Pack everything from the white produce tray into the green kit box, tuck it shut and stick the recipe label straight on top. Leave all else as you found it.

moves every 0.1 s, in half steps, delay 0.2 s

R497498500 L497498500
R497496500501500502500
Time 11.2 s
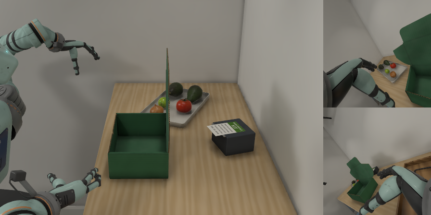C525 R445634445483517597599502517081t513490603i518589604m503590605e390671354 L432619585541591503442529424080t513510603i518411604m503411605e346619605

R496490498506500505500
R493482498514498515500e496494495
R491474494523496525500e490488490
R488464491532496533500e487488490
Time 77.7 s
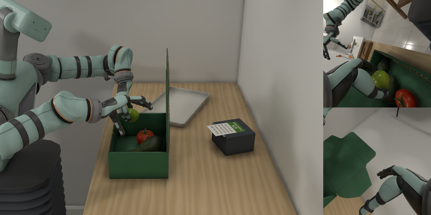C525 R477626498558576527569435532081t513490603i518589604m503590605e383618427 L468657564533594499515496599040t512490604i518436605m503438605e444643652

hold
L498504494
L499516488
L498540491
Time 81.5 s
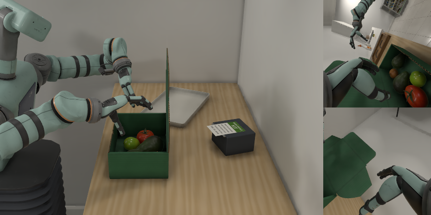C525 R477626498558576527569435532081t513490603i518589604m503590605e383618427 L472644571541590485487522597056t512496605i518426606m503426606e438644661

L517426540466462491500e481500522
L519426538466462491500e485496516
L517424537466462491500e488490514
L519424536467462492500e495488506
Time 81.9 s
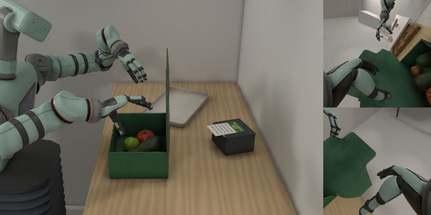C525 R477626498558576527569435532081t513490603i518589604m503590605e383618427 L477627579552582475463547580056t512496605i518426606m503426606e433643668

L524426532467462492500e503490498
L530430527467462489500
L541436522467462489500
L549442516466462491500
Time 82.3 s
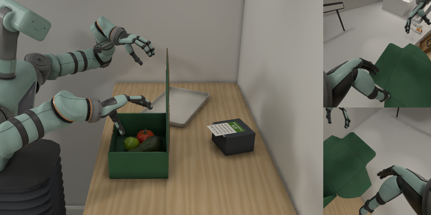C525 R477626498559576527569435532081t513490603i518589604m503590605e383617427 L482611586564572472447567553056t512496605i518426606m503426606e432639669

L549452509471466491500
L544460505477472492500
L531472505484480495500
L517484502489488496500
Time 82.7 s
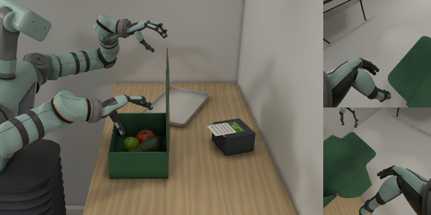C525 R477626498558576527569435532081t513490603i518589604m503590605e383617427 L494599590575562475442579521056t512496605i518426606m503426606e437638663

L507492502
L500496503499498498500
hold
hold
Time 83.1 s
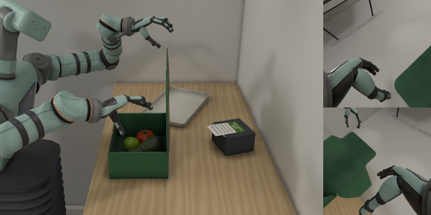C525 R477626498558576527569435532081t513490603i518589604m503590605e383617427 L497596590578558477443581511056t512496605i518426606m503426606e440638659

L498498501 B499499500
B493494498
B482485494
B471475490
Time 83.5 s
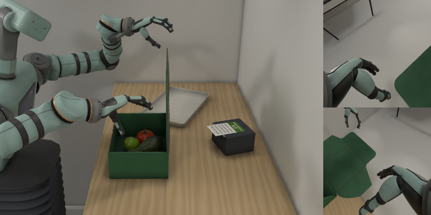C525 R477626498558576527569436532081t513490603i518589604m503590605e383617427 L497596590578558477443581511056t512496605i518426606m503426606e440638659

B464469488
B462467488
B465470489
B474477491
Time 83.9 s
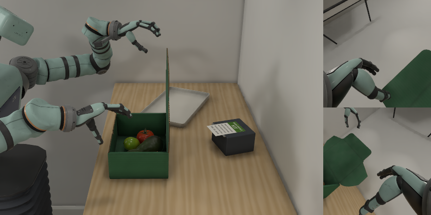C525 R461626483559576526570435530081t513490603i518589604m503590605e368619416 L484596574577558474443581513056t512496605i518426606m503426606e431638646

B486488495
hold
hold
hold
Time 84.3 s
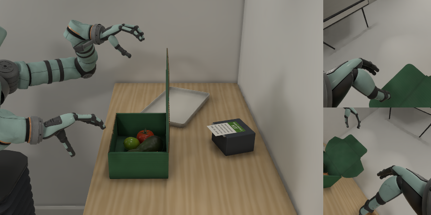C525 R449626471560576525571435528081t513490603i518589604m503590605e353616406 L474596562577558473444581514056t512496605i518426606m503426606e422638635

hold
hold
hold
hold
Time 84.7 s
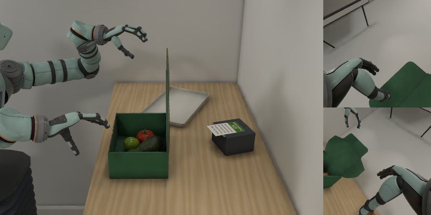C525 R451626472560576524571435529081t513490603i518589604m503590605e353617406 L476596563577558473443581514056t512496605i518426606m503426606e422638635

hold
hold
Lt500501500i500499500m500499500
R498498494504502499500 L503498500i500498500m500498500
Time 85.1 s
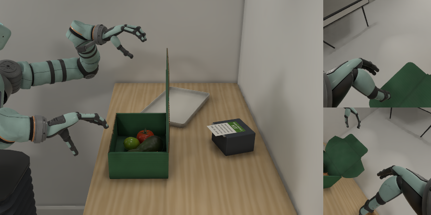C525 R451626472560576524571435529081t513490603i518589604m503590605e353617406 L476596563577558473443581514056t512496605i518426606m503426606e422638635

R502500489507504500500 L512502503
R508502484510506497500 L529508506
R513504480516510498500 L544512509
R518506477520512497500 L550512510502500499500
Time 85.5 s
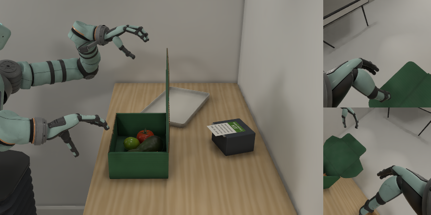C525 R452627471561575526571434525081t513490603i518589604m503590605e353619406 L478597563577558473443581514059t512496605i518424606m503425606e422639635

R521512477525512497500 L546512508
R520514483525510497500 L532508506
R522516489525510497500 L518504504
R522518496526508498500 L507500502
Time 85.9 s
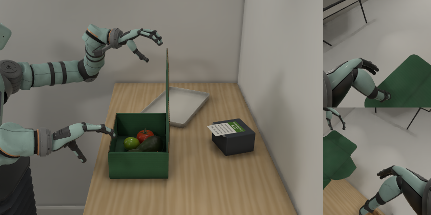C525 R457629466564569533571430507081t513490603i518589604m503590605e354627404 L489600565577558473443581514059t512496605i518424606m503425606e422641634

R524518505526506498500
R524518512523506498500
R523518521523504498500
R523516528524502499500
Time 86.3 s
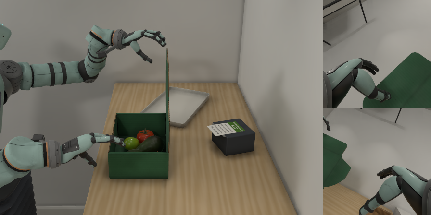C525 R462633466567561542570430489081t513490603i518589604m503590605e360643405 L491601565577558473444581514059t512496605i518424606m503425606e422642634

R522514533524502499500
R521512542523500498500
R521510549523500498500
R519508556523498498500
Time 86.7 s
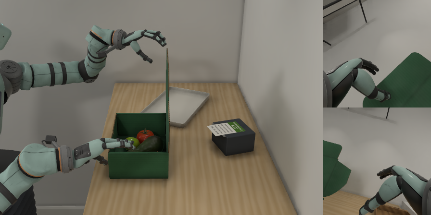C525 R468637473568552551570433475081t513490603i518589604m503590605e370659410 L491601565577558473444581514059t512496605i518424606m503425606e422642634

R517506562523496498500
R515502566522496496500
R511498572522494496500
R506494578520494497500e541542569
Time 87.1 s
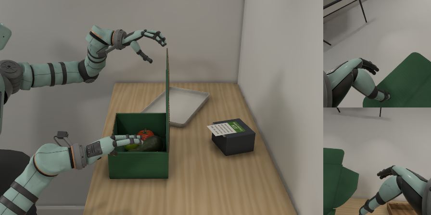C525 R473639486568541561569437465081t513490603i518589604m503590605e380674422 L491601565577558473444581514059t512496605i518424606m503425606e422642634

R502490583519492496500e539538573
R497486587521490494500e536538578
R493482588521490494500e532534581
R489482583516490495500e526526575
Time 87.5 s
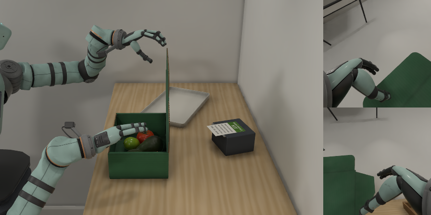C525 R474638504565529570570441459081t513490603i518589604m503590605e389684437 L491601565577558473444581514059t512496605i518424606m503425606e422642634

R487482570514492495500e518518564
R487484550510494497500
R489488533506494498500
R493492518
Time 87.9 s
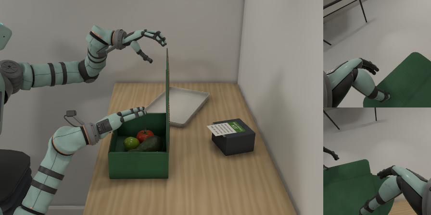C525 R472634521561518577571444457081t513490603i518589604m503590605e395690454 L491601566577558473444581514059t512496605i518424606m503425606e422642634

R496496505502500499500
hold
L497496500
hold
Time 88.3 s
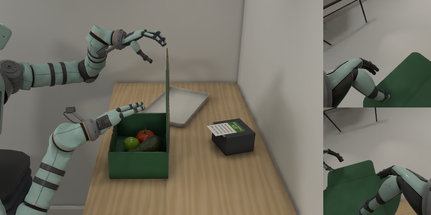C525 R472633524560516578571444457081t513490603i518589604m503590605e396691458 L491601566577558473444581514059t512496605i518424606m503425606e422642634

hold
R498498497 L496496498
L496496495
hold
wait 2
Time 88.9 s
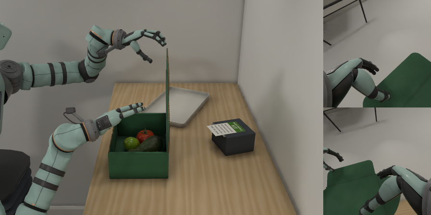C525 R472633524560516578571444457081t513490603i518589604m503590605e396691458 L491601565577558473444581514059t512496605i518424606m503425606e422642633

R500498507499498498500
R504498519499494496500 L496496501
R513500538496492491500
R522502556493488488500
R528504574490484483500
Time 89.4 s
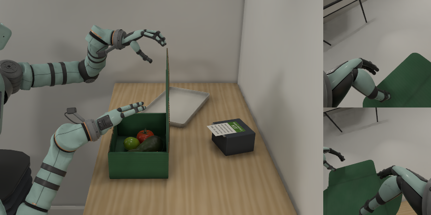C525 R472634526559515579571443458081t513490603i518589604m503590605e396691458 L491601565577558473444581514059t512496605i518424606m503425606e422642633

R532504586490482480500 L499498498
R535502584492486486500e536474545 L506504495
R536500575496492491500e534474552 L517514492
R530498557e524480549 L530526487
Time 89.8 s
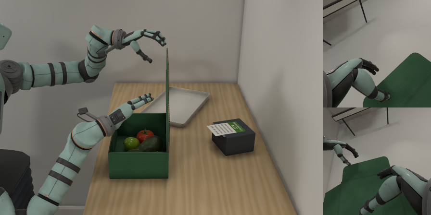C525 R479635542552514584567432470081t513490603i518589604m503590605e402688465 L491601565577558473444581514059t512496605i518424606m503425606e422642633

R523496538e516486538 L541536482
R517494520e512488526 L534536482
R514496509e509490516 L516530488
Re506494508 L494520495
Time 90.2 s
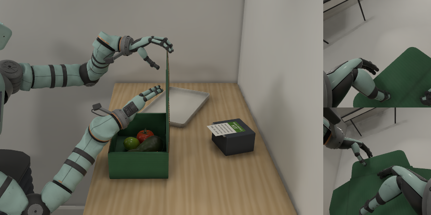C525 R486635555549513586565429474081t513490603i518589604m503590605e408683475 L498607563577558473443581514059t512496605i518424606m503425606e423645630

L476510498500500497500
L470506500499500496500
R499496498 L469504498499500496500
L469508498501500494500i500503500
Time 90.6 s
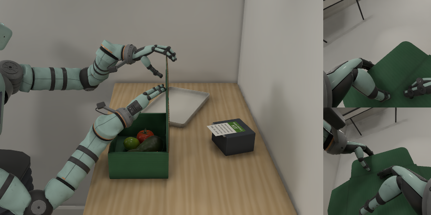C525 R488635557549513586565429474081t513490603i518589604m504589605e409682477 L498612562577557473444582514060t512496605i518423605m503425606e423649630

Rm499503500 L467512499500500490500
L467518499500500483500i500505501
R501498502498498501500m499505500 L467524499502500479500i500507501
Rm498506499 L467532499501500477500
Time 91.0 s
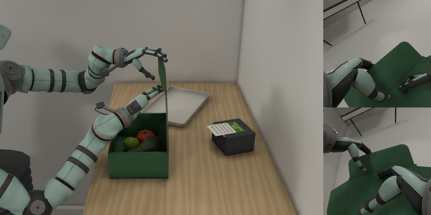C525 R488635557549513586565429473081t513490603i518589604m504586606e408683477 L491614562580553473449585514061t512496605i518420605m503425606e421654632

R502498499 L472536499500500480500i500508501e471550511
R496504491m499506499 L474538499501500484500i499508501
R488510477 L478538501500500490500
R475522456502502503500m499504499 L484538505500500497500i499507501
